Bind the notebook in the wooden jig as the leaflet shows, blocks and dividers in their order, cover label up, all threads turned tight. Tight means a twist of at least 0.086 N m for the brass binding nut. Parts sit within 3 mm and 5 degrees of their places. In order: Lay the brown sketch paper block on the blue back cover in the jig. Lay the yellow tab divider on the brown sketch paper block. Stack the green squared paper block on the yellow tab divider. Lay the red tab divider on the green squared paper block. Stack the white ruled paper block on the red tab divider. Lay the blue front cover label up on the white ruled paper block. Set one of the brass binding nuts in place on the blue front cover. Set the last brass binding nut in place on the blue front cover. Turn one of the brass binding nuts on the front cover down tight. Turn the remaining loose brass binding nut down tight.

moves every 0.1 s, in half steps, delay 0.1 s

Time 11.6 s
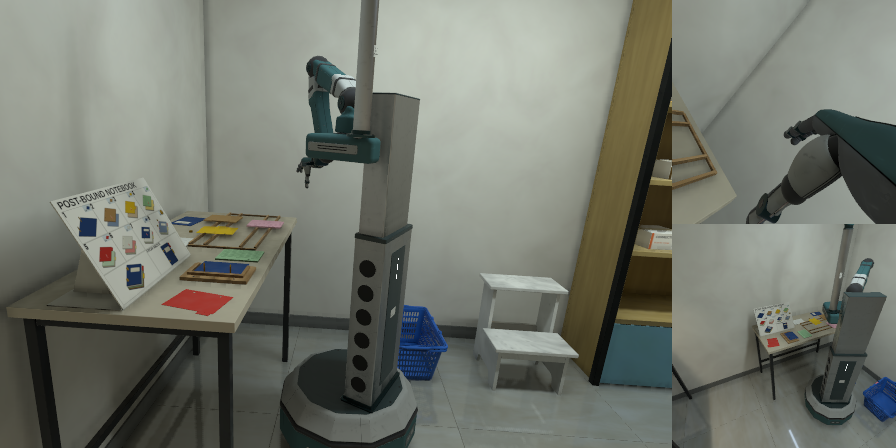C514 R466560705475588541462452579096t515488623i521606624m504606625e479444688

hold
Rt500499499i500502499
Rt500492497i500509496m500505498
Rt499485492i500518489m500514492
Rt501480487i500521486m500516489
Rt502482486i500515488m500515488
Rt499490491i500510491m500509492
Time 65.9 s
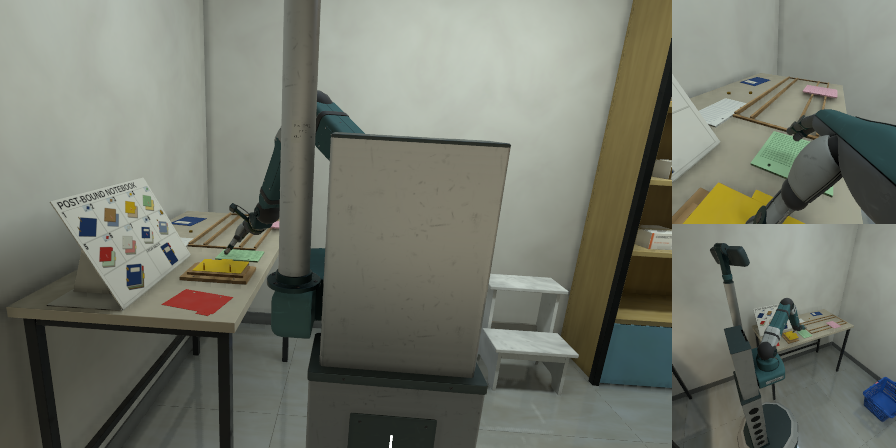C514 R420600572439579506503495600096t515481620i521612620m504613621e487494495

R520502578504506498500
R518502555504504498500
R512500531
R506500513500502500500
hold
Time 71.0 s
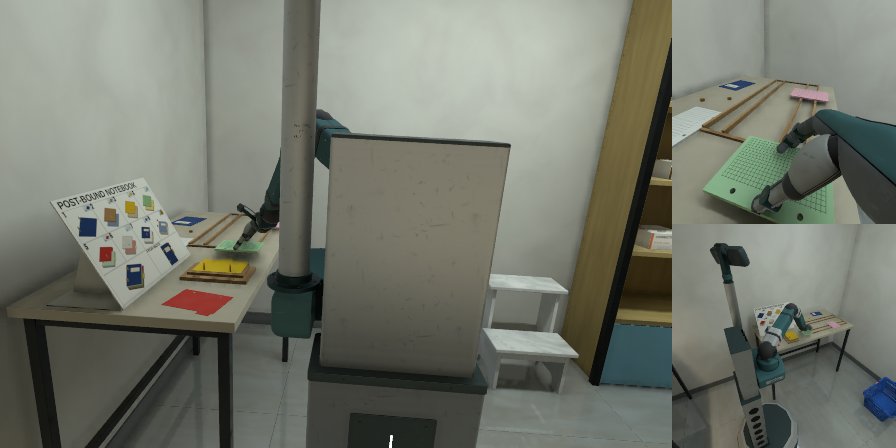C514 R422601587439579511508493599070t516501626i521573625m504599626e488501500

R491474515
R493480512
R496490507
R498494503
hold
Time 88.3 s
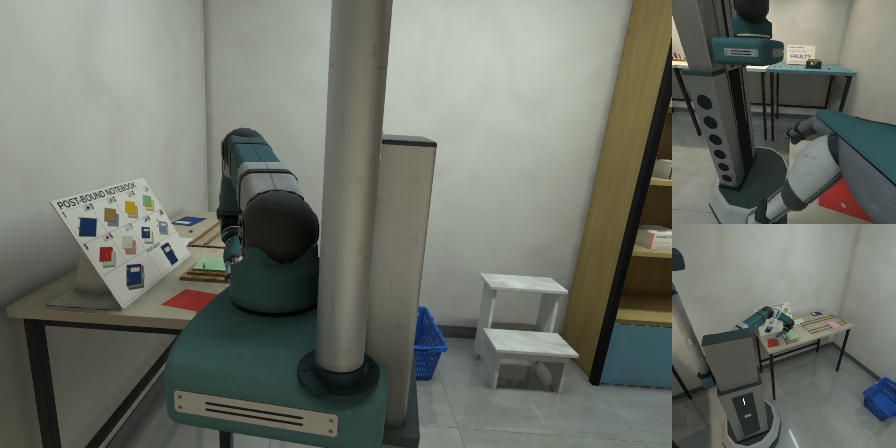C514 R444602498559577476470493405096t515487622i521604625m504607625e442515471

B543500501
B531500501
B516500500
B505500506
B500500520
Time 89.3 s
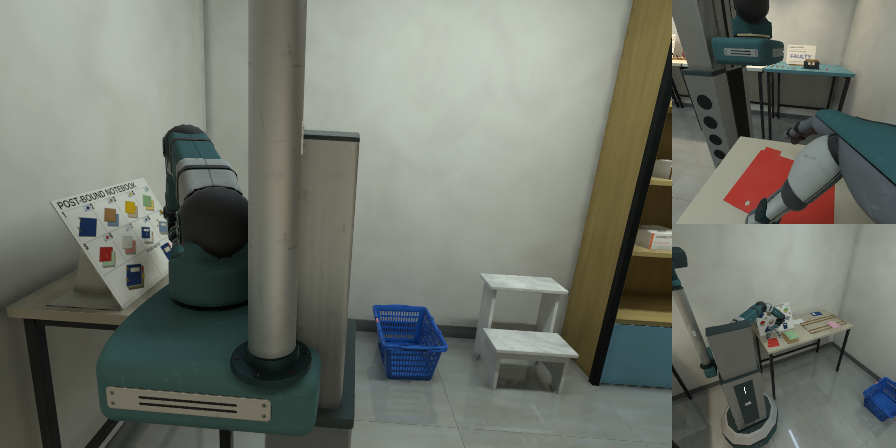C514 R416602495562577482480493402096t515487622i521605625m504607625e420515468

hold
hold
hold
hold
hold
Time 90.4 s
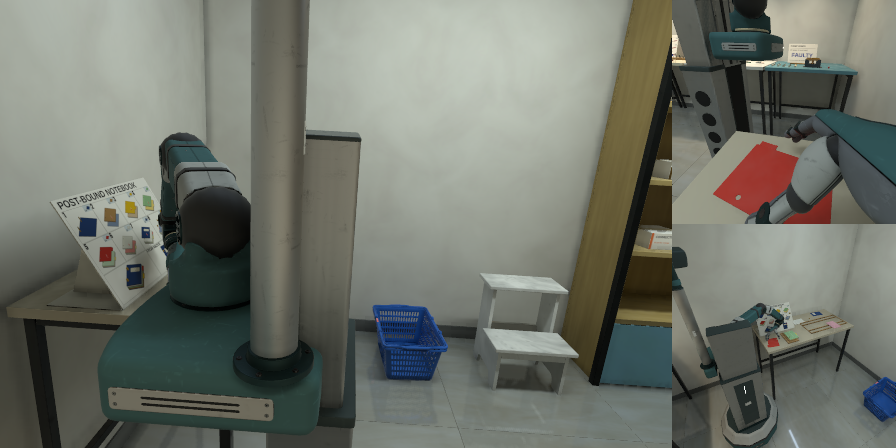C514 R414609495563576482481493402096t516484620i521607624m504611623e418522469

R498524499t499500500i501505498
R501518498
Rt500499500i501503498
Ri500500499
Ri500497500m500498500
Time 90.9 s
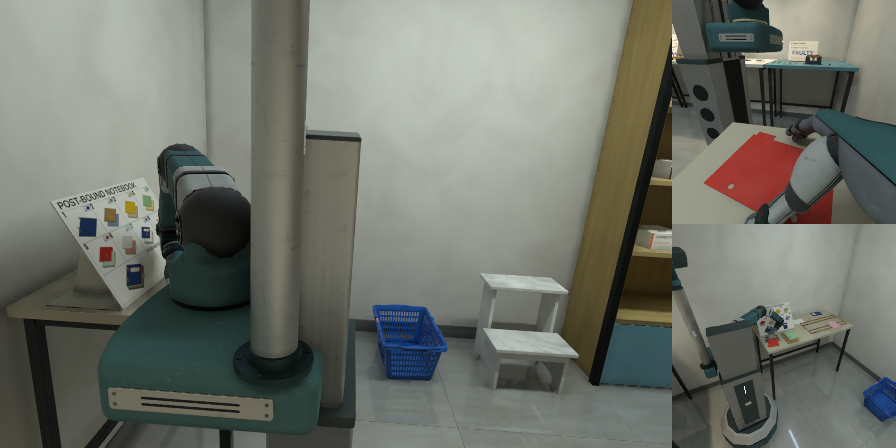C514 R414613494564575483481493402096t516483620i521610622m505611623e417525469

Rt499504501i500496501m500497501
Rt499505501i500491503m500493502
Rt499512503i500488503m499491503
Rt499517504i500487503m499489503
Rt499516503i500489502
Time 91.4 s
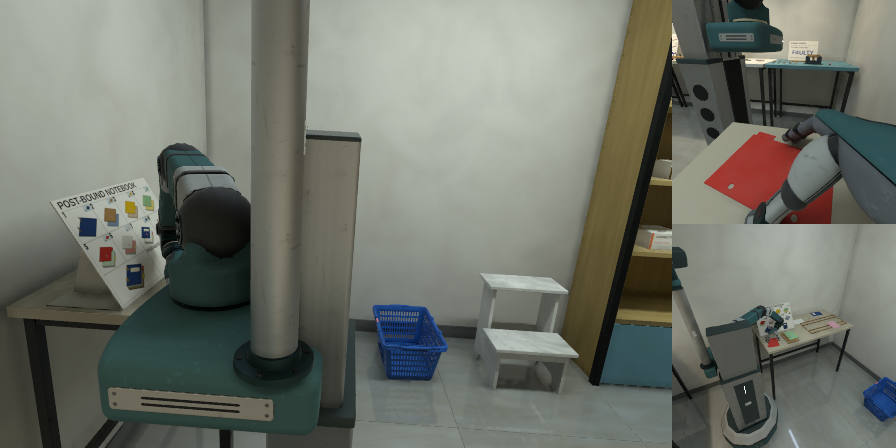C514 R414613494563575483481493402096t516489622i521595627m505607624e417525469

Rt499514502i500492500m499491501
R500504500500500500500
Rt498515503i500490497m499485500
Rt498514503i500490498m499485500
Rt498505502i500498498m499488500
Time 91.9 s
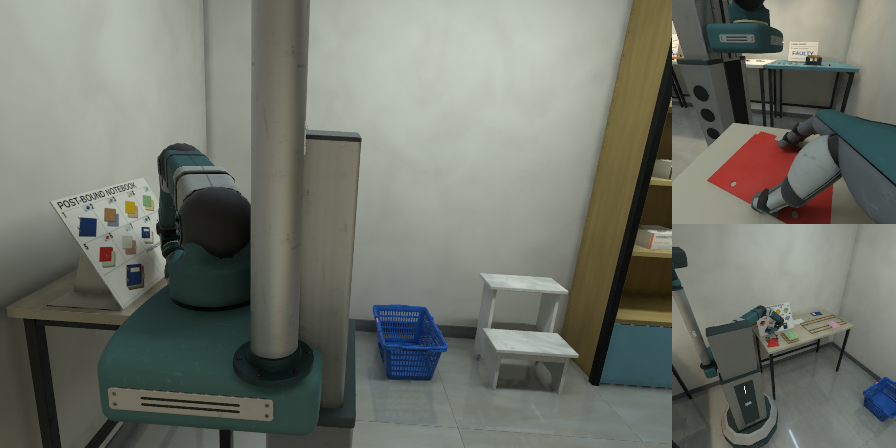C514 R414613494563575482481493402073t518503626i521580627m505601625e417525469

R502502501
R502500501
R501494503
R502486501
R500476500
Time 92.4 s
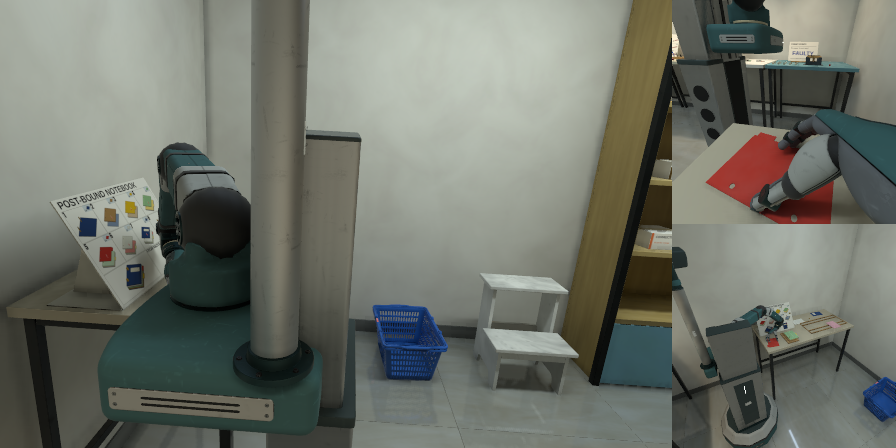C514 R414612494563575482481493402074t517501626i521581625m504598625e417523469

R500470500
R500466500
R500470500
R501476498
R500484500
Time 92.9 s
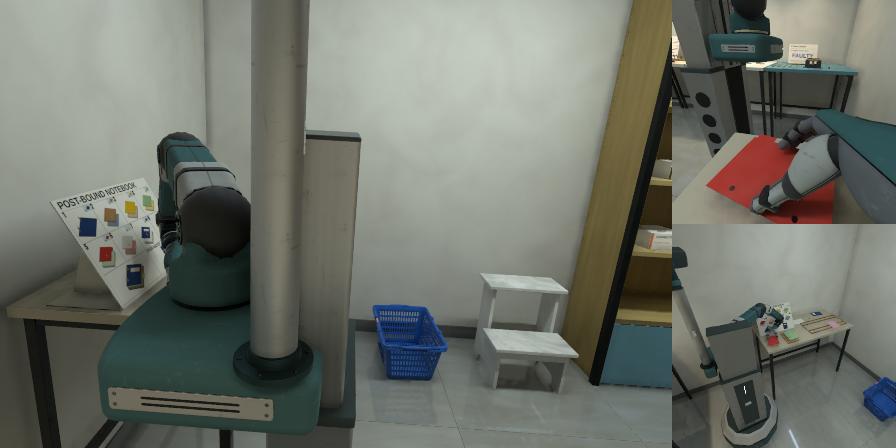C514 R414604494563575483481493402074t517501626i521581625m504598625e418517468

R500490500
hold
hold
hold
B499500502
B490500513
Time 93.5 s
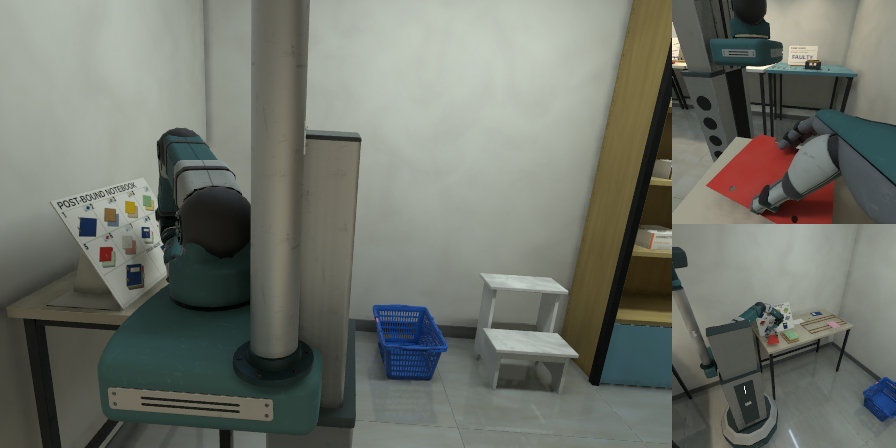C514 R414603494563575482481493402074t517501626i521581625m504598625e418517467

B476499531
B462498548
B456498555
R500500500 B458498551
B468499540
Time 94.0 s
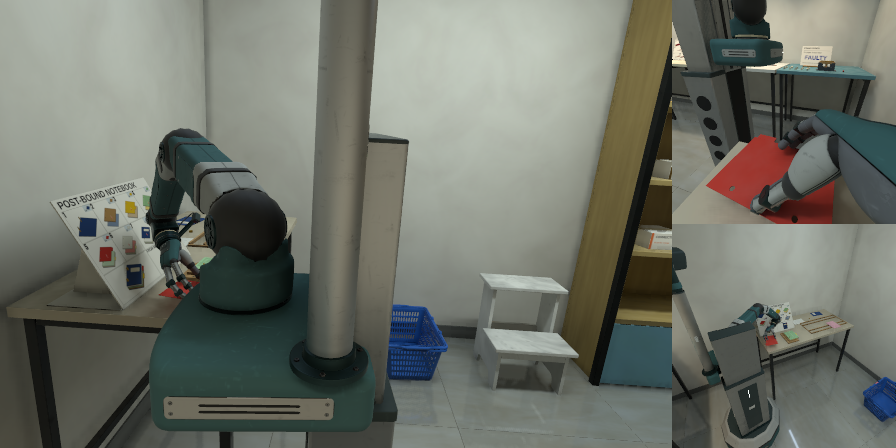C514 R416603486565575491495493400074t517500626i521581625m504598625e425517459

B483500521
B490500505
R499502501 B485500499
B472500499
B458500500
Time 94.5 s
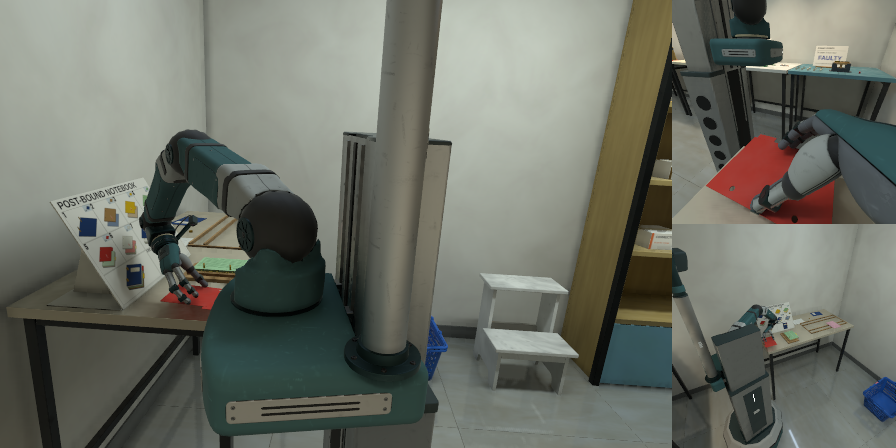C514 R421603483566575495500493400074t517500626i521581625m504598625e433517458

B447500500
B440500501
B436500501
B434500501
B436500501
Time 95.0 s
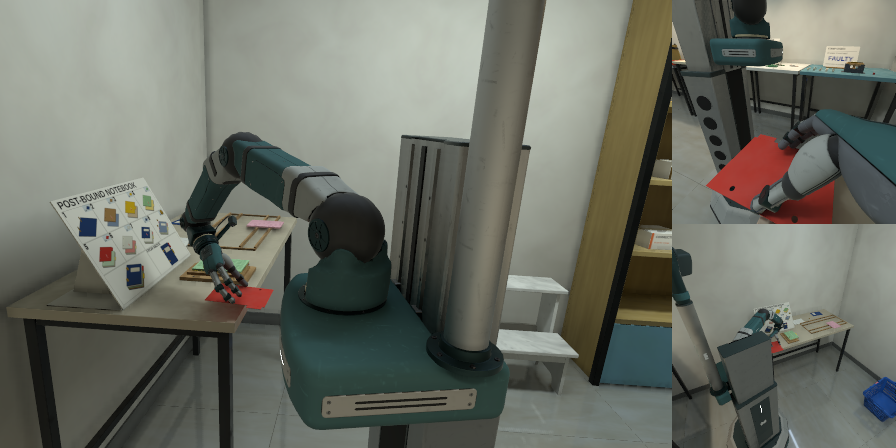C514 R450603487566575495500493400074t517500626i521581625m504598625e463517462

B441500501
B449500501
B459500500
B472500500
B486500500
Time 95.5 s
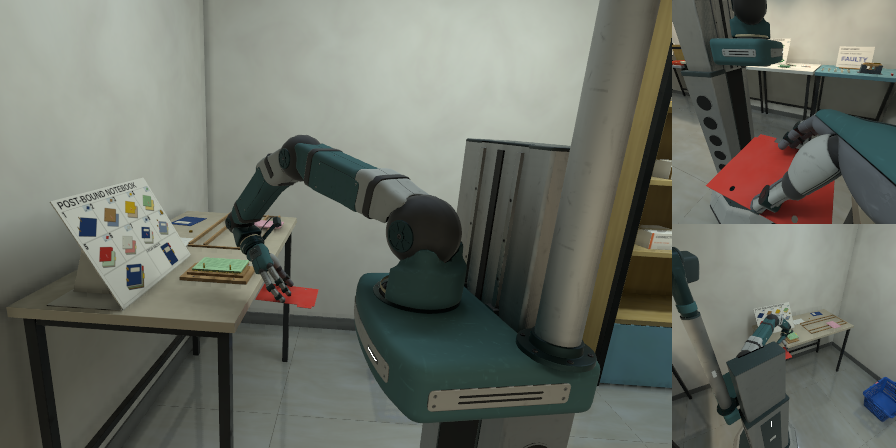C514 R477603491565575495501493400074t517500626i521581625m504598625e487517466

R496500499 B491500493
B483500477
B469501458
R510498504 B459502446
B458502443
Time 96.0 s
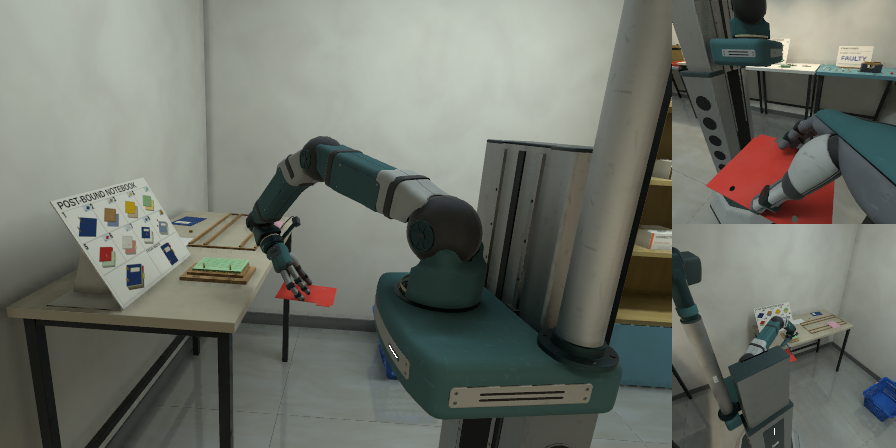C514 R494603498565575490493493401074t517500626i521581625m504598625e505517474

B464502452
B476501469
hold
R494500499
hold
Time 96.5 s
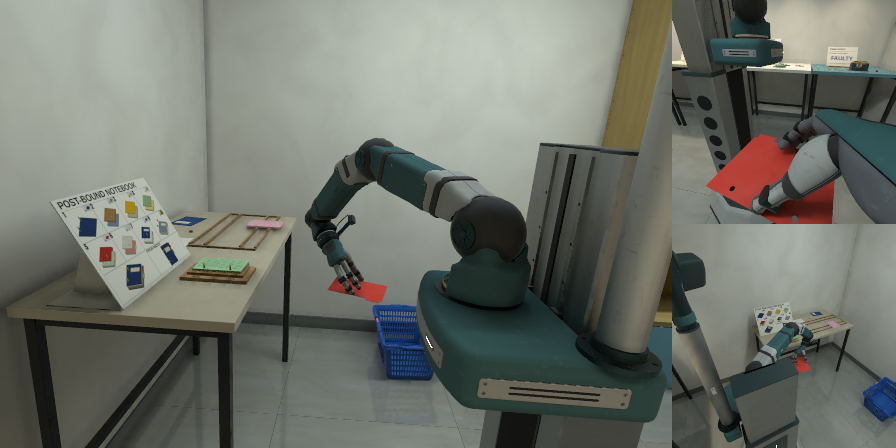C514 R519603506563576482481493402074t517500626i521581625m504598625e523517479

hold
hold
R495494504506502499500
R489488507510506495500
R482480514520510491500
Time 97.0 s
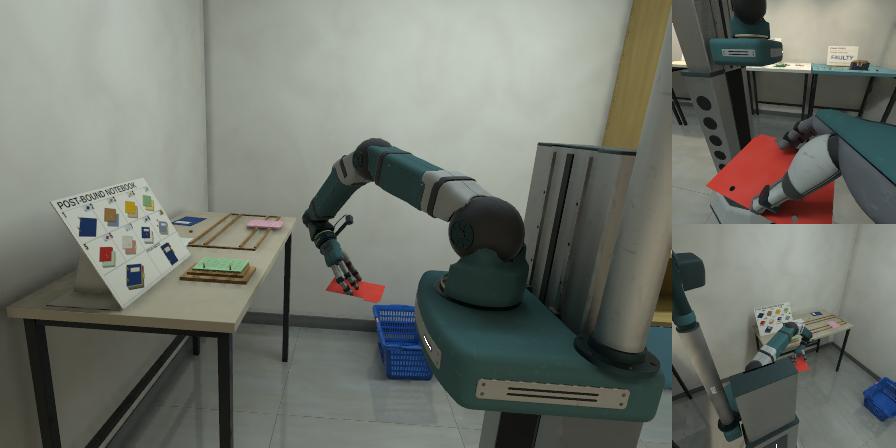C514 R518602507564575484480495402074t517500626i521581625m504598625e522516479

R475472522529516487500
R466464528537522485500
R459458531542526486500
R458458533542530486500
R458456533542532489500
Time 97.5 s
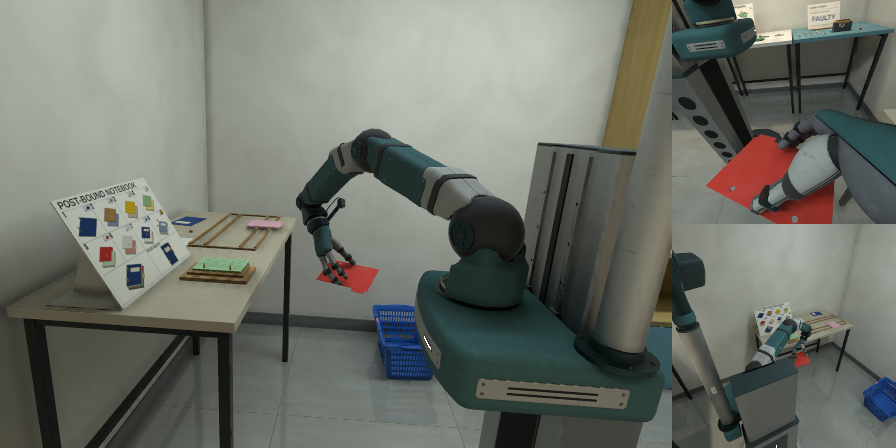C514 R510593513571571493464527411074t517500626i521581625m504598625e521509476

R458458533541534490500
R456458534540534492500
R457466532538536495500
R454474533539538498500
R454482533538540500500
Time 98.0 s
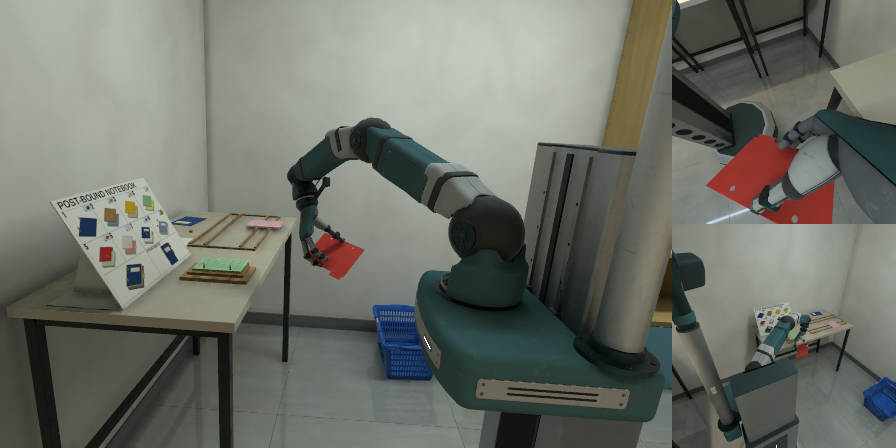C514 R498583522574567495443558441074t517500626i521581625m504598625e520505473

R454490533537544502500
R454496533536544503500
R452498532534544507500
R451498531532544508500
R451498531531546510500
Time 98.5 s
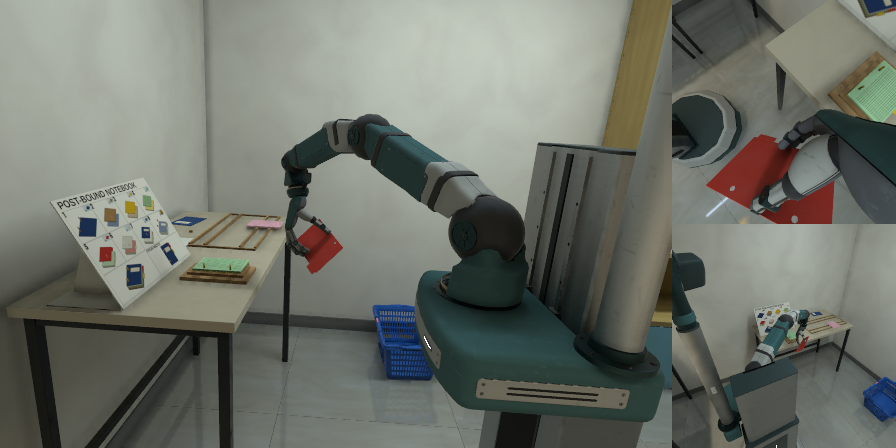C514 R486581530569571488428568488074t517500626i521581625m504598625e518504471

R452498529529546513500
R453498527528546515500
R451500526526546519500
R451500526525546520500
R449498525523546524500
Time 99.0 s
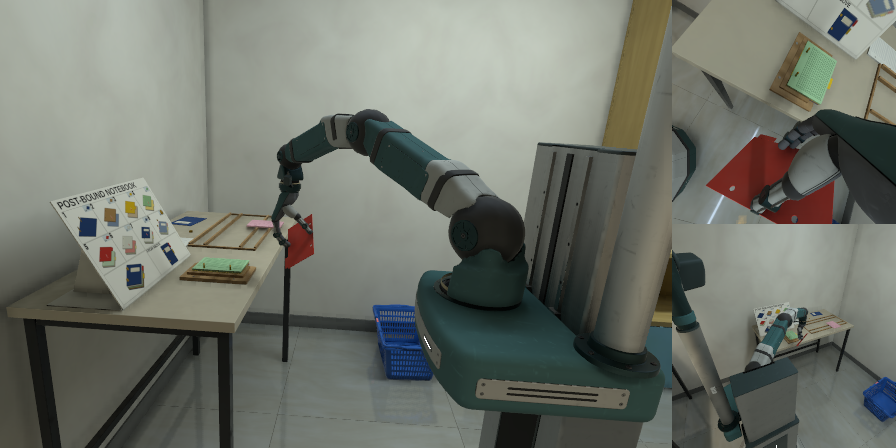C514 R472581537552583481424555535074t517500626i521581625m504598625e518501469

R449498522522546525500
R448498520520546529500
R448498520519546530500
R449500518515544533500
R449504518514542534500
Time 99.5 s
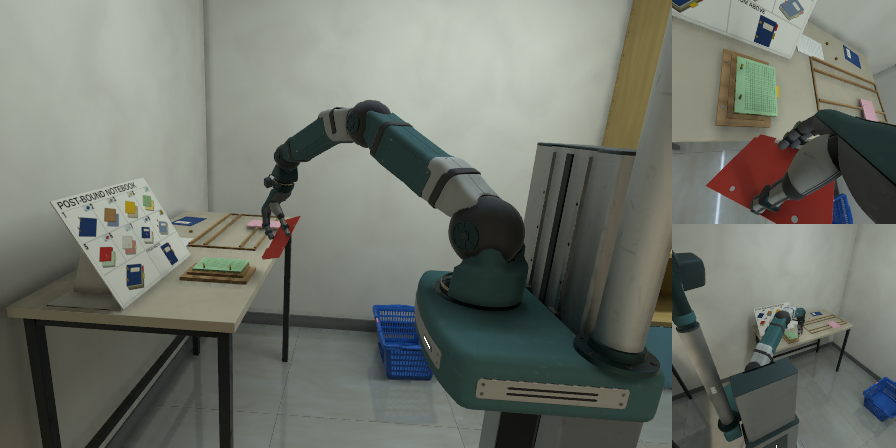C514 R457581543522596480437529572074t517500626i521581625m504598625e517496466

R448510515513540536500
R448516515512538538500
R448524512510538541500
R448532512507536542500
R449536511504534543500
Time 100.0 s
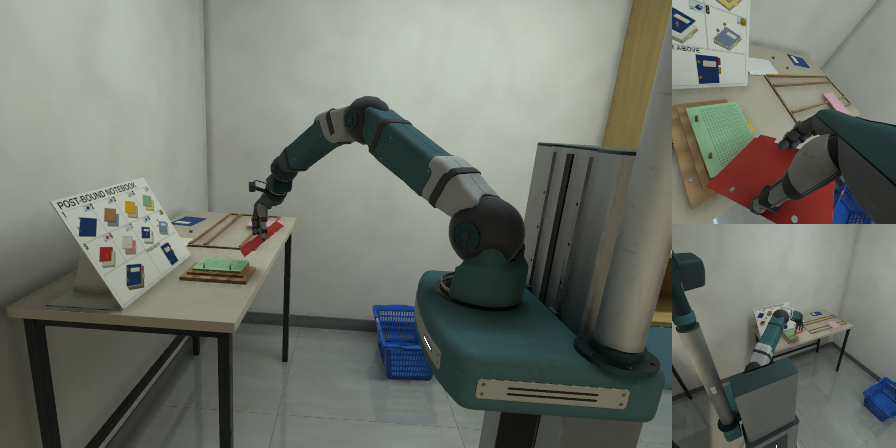C514 R442584548483598489462504592074t517500626i521581625m504598625e515497465

R449536511503530544500
R448538508502528546500
R448538508502526546500
R454536507500522542500
R459530505500518538500
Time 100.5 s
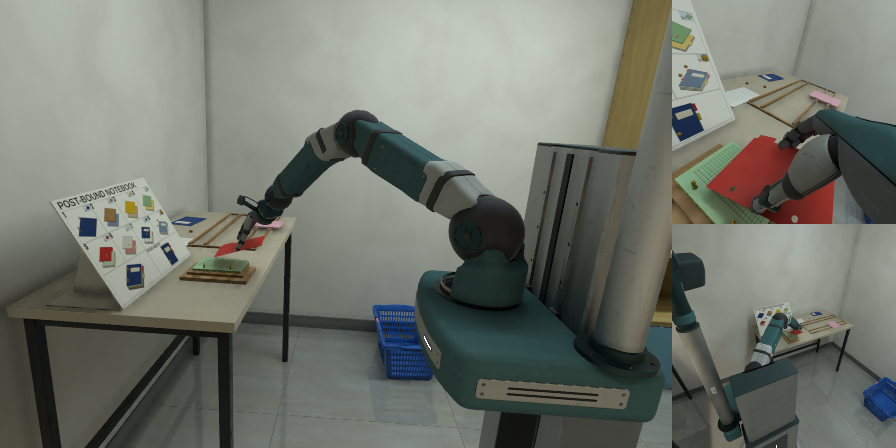C514 R427593551445584500488492599074t517500626i521581625m504598625e510506466

R470522503498512529500
R482516503499508521500
R492508502
hold
hold
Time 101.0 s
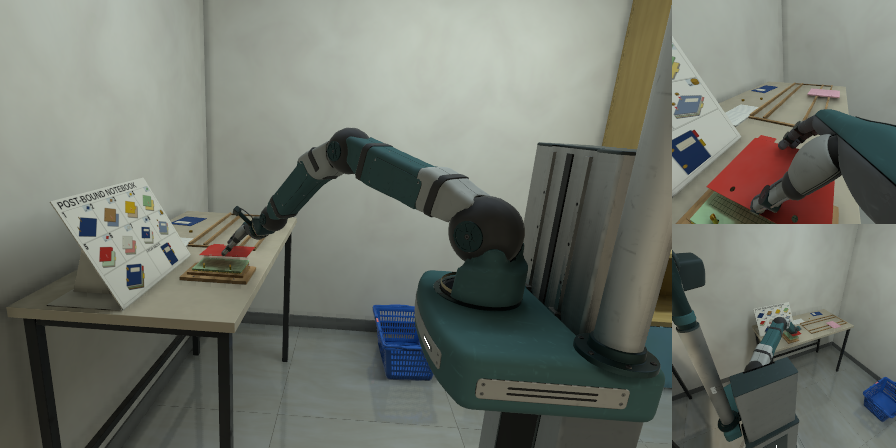C514 R421597552431572505498492600074t517500626i521581625m504598625e508512467

R501500498500500500500
hold
R495502492499500502500
R491506485
R487510475498498503500
R487512471500498504500
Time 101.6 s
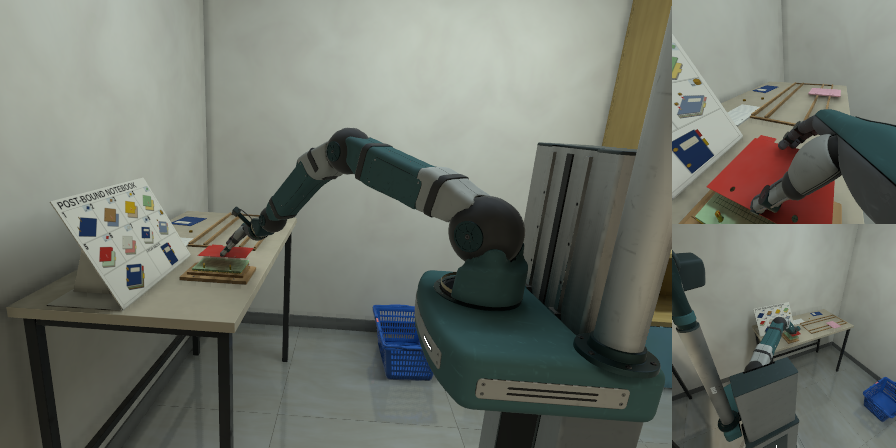C514 R420597550430571504498493600074t517500626i521581625m504598625e507512466

R490512478
R496510488499500502500
R498508496
R498506499
hold
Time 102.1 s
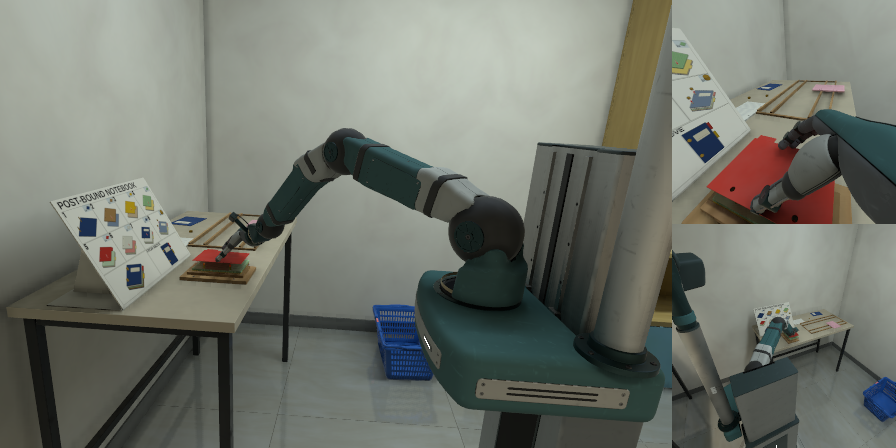C514 R418600546428570503498493600074t517500626i521581625m504598625e506512466

hold
hold
R501502498
hold
R500504500
R500506500
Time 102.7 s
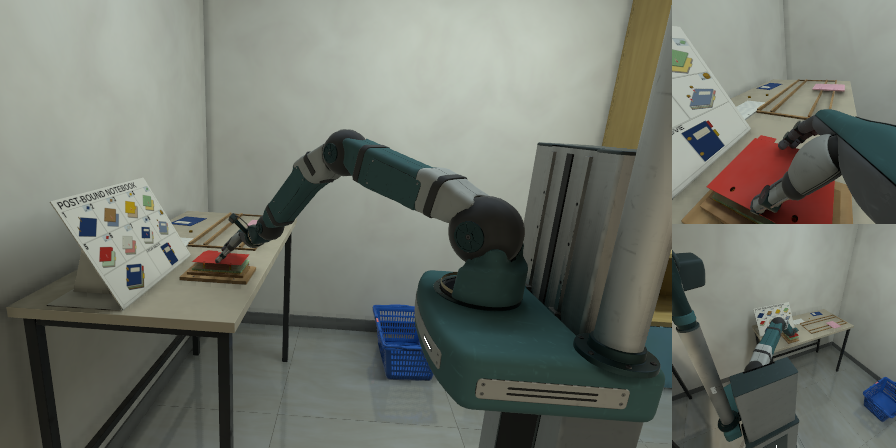C514 R418601545428570503497493600074t517500626i521581625m504598625e506513466

R500506500
R500506500
R500506500
R500506500
R500506500
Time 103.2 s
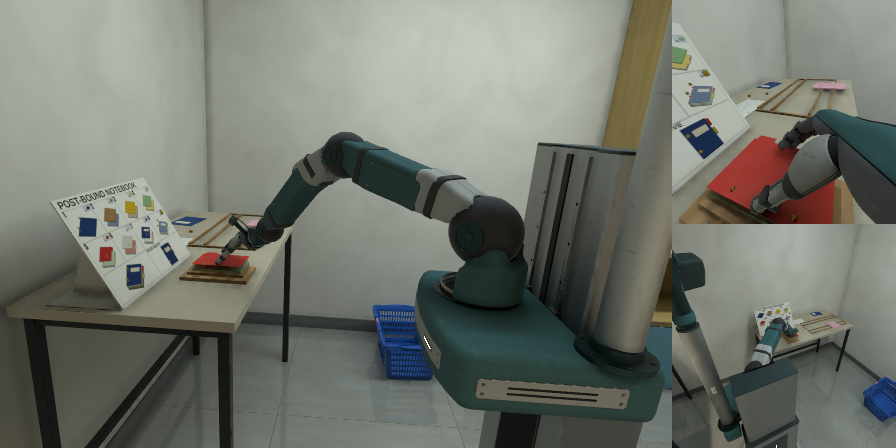C514 R418602546428570503498493600074t517500626i521581625m504598625e505514466

R500506500
hold
R500504500
hold
hold
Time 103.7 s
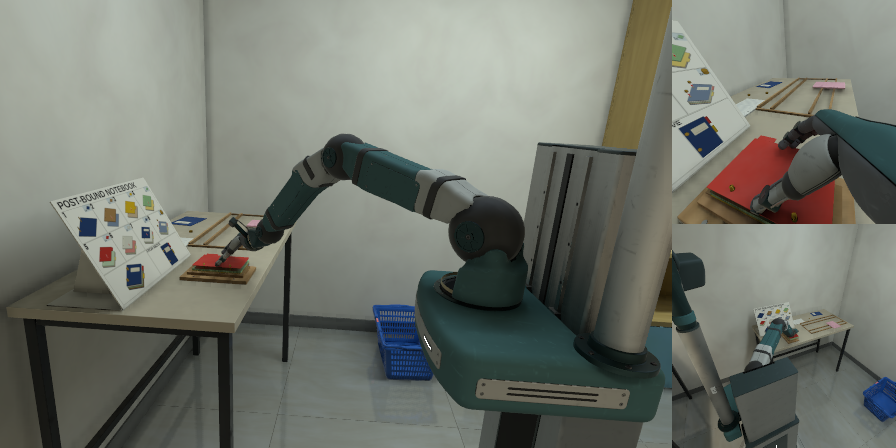C514 R418604546428570503498493600074t517500626i521581625m504598625e505515466

hold
R500496500
R500494500
hold
R497498501
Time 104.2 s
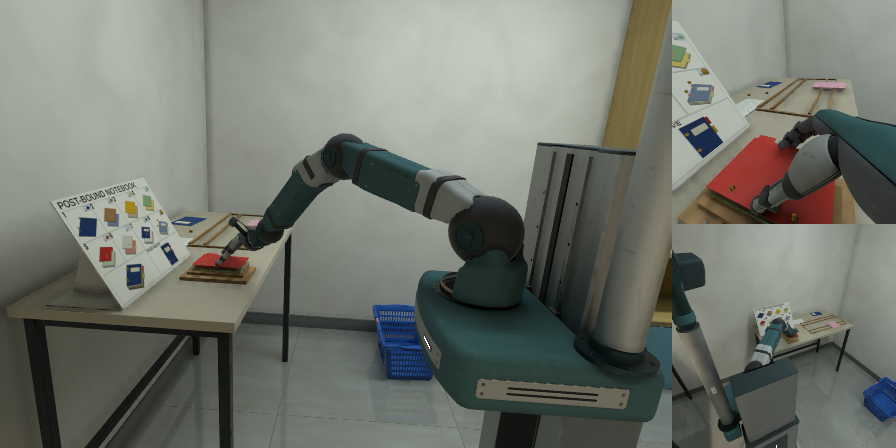C514 R418603546428570503498493600074t517500626i521581625m504598625e505515466

R500500500
R506502499
R503502499
R496502500
R498502499
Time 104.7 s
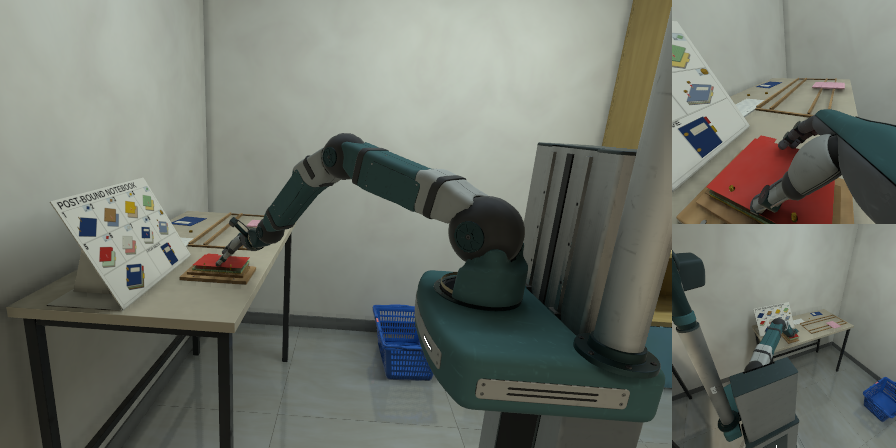C514 R418603546428570503497493600074t517500626i521581625m504598625e505515466

R504502500
R502500501
R496502500
hold
R501502498
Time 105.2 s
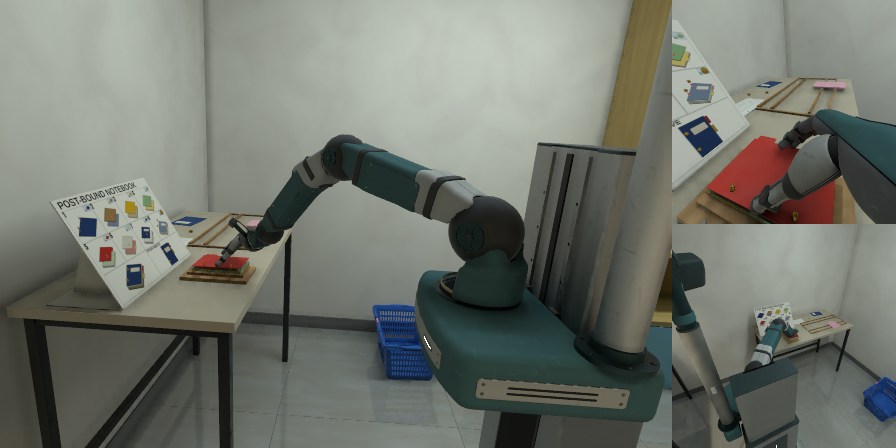C514 R418604546428570503497493600074t516500626i521581625m504598625e505515466

hold
R502500501
hold
hold
R500502500
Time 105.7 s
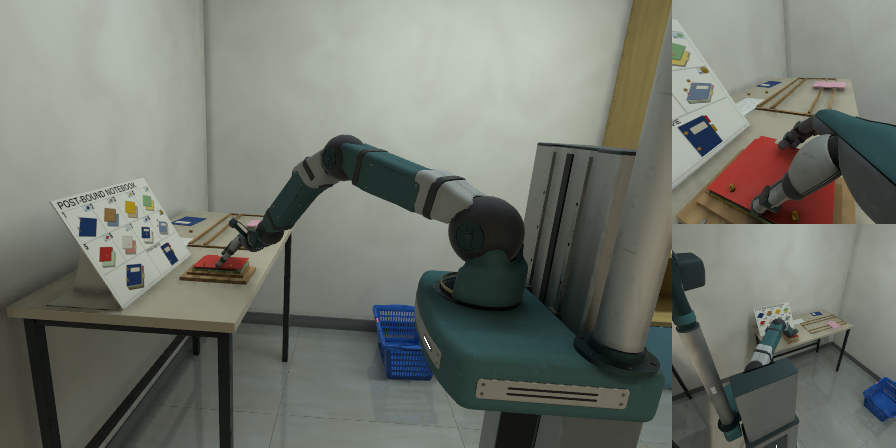C514 R418604546428570503498493600074t516500626i521581625m504598625e505515466

hold
R501504498501500503500
R501506498
R500506500
R500504500499500502500
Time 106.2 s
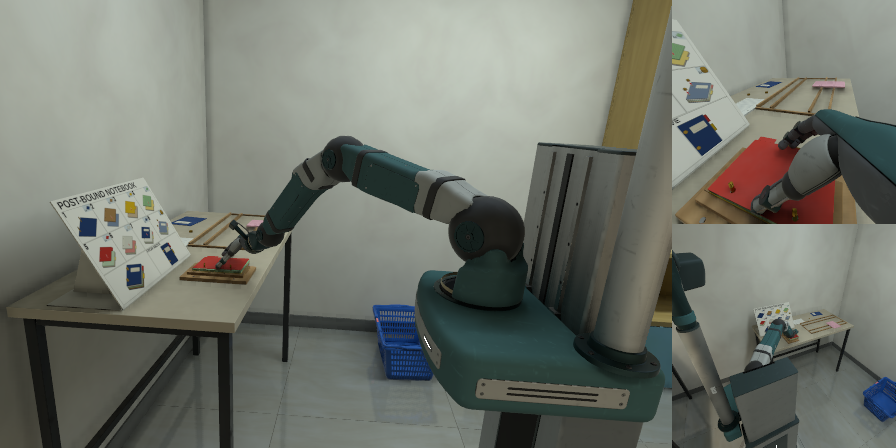C514 R418605546428569503498493600074t516500626i521581625m504598625e505516466

hold
hold
R500500500500500500500t499507501i500501500m500492500
Rt499502500i500506501m500496500
Rt499493498i500514501m500503500
Rt499488497i500522499m500508500
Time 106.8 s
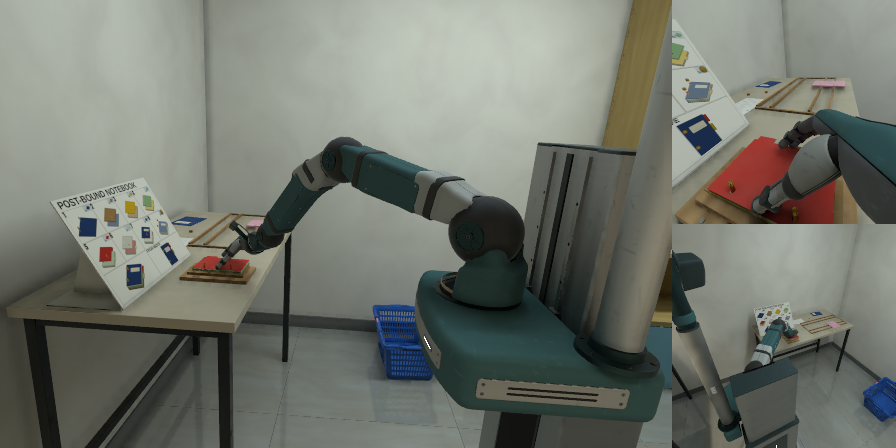C514 R418605546427569503498493600078t516500626i521588627m504598625e505516466

Rt499487496i500516498m500510499
Rt500492498i500511498
Rm500503500
Ri500503499
Rm500499500
R500498500m500499500
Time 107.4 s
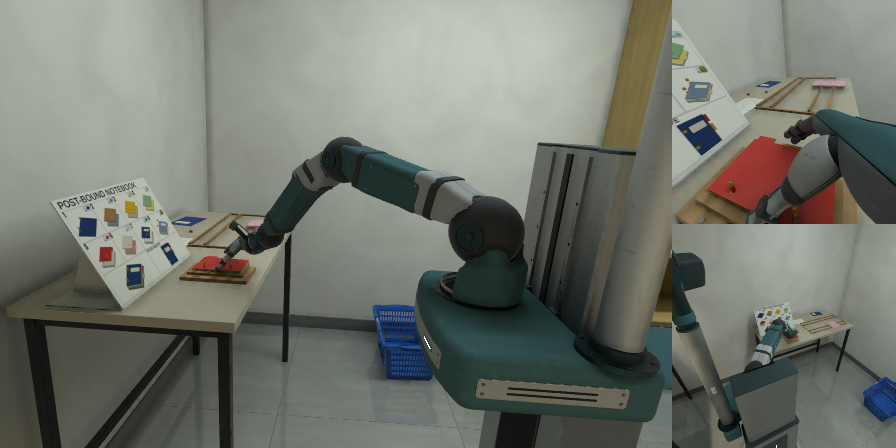C514 R418605545427569503498493600096t515487623i521606624m504608625e505516466

R500494500
R500488500
R500482500
R499480494
R492478486500498500500
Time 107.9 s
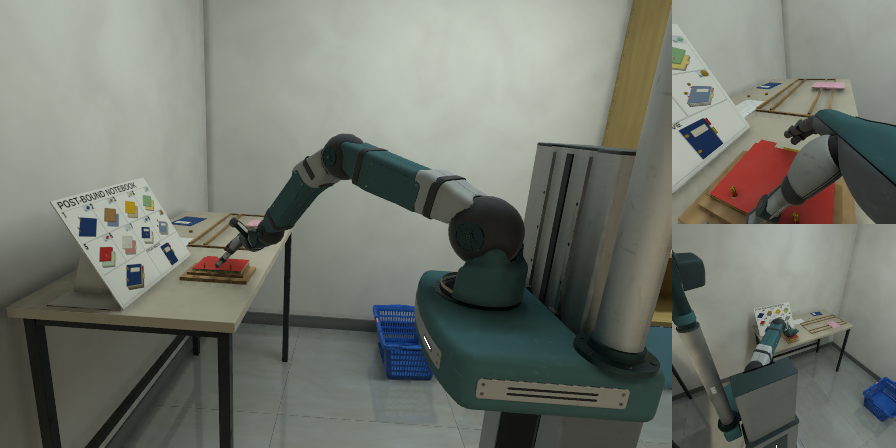C514 R418602545427569503498493600096t515487623i521606624m504607625e505514466

R480478469500494500500
R467482447500490500500
R454488422501486498500
R445492403501484498500
R440496388500482500500
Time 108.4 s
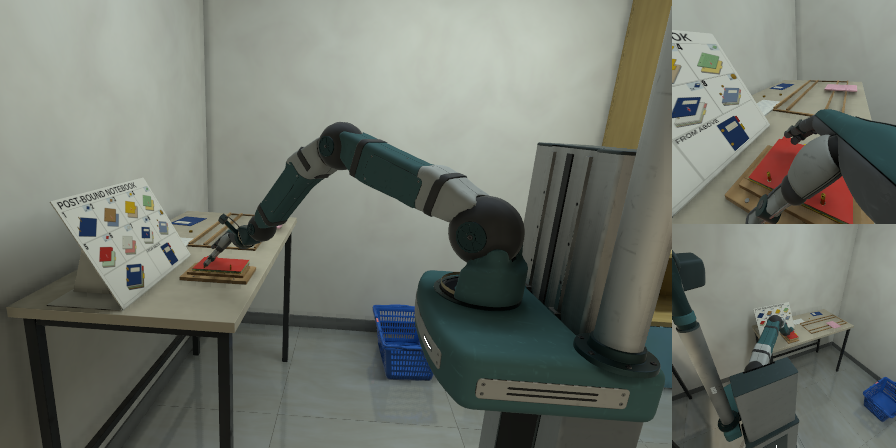C514 R409598530428569497489493599096t515487623i521606624m504607625e502508459

R440496380502480501500
R444496378501480498500
R448496376501480498500
R453498374501480498500
R457496372501480498500
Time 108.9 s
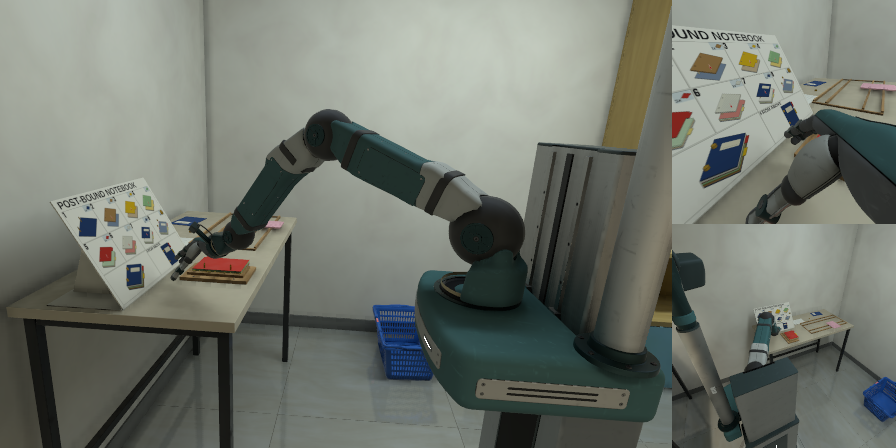C514 R396597499430569485471492595096t515487623i521606624m504607625e495502447

R461496370500480500500
R466496368500478500500
R472496367503478499500
R476496368501478498500
R480496365500478500500
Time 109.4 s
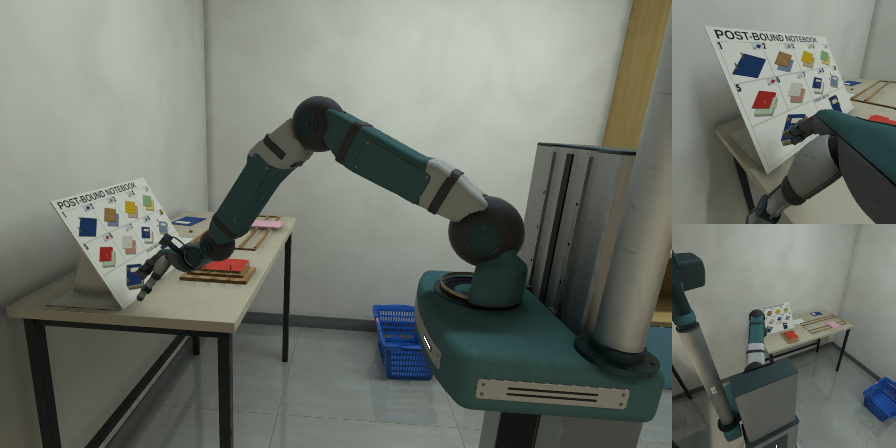C514 R388596465434570473454490588096t515487623i521606624m504607625e491497434

R487496365500478500500
R492496365500478500500
R496496366500478500500
R502496365501478498500
R506496365503478499500
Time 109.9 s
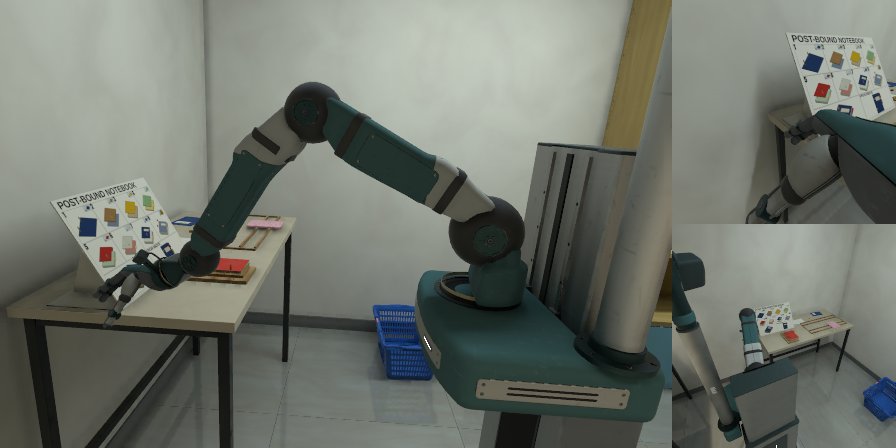C514 R387595431441571462438490578096t515487623i521606624m504607625e490493420

R513496365502478501500
R519496366500478500500
R524494367500478500500
R527496369501478498500
R534496368501476498500
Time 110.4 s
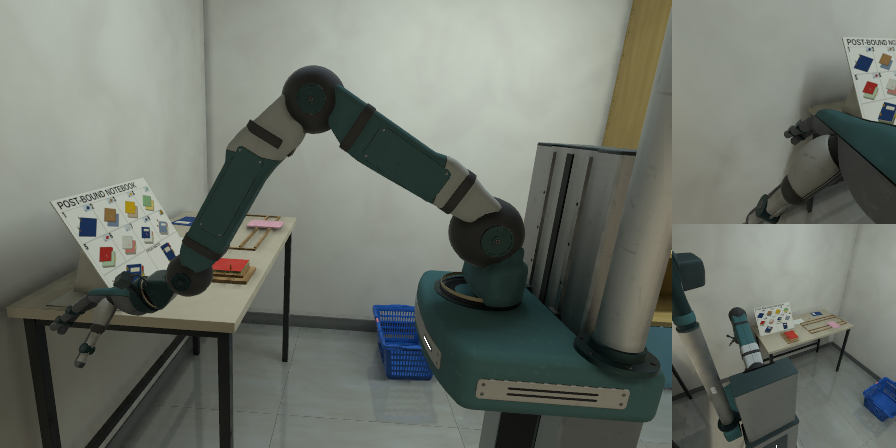C514 R392594397449572452424489564096t515487623i521606624m504607625e491489406

R540496372502476501500
R546496373502476501500
R550496373500476500500
R555496377500476500500
R560496380500476500500
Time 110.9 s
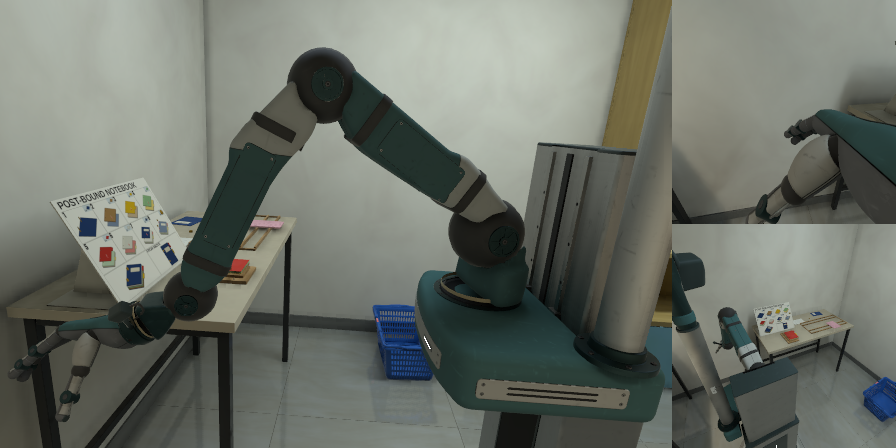C514 R405593365460572444412488547096t515487623i521606624m504607625e495485393

R565494383500476500500
R572496384500476500500
R575496386502474501500
R579496391502474501500
R586496396501474498500
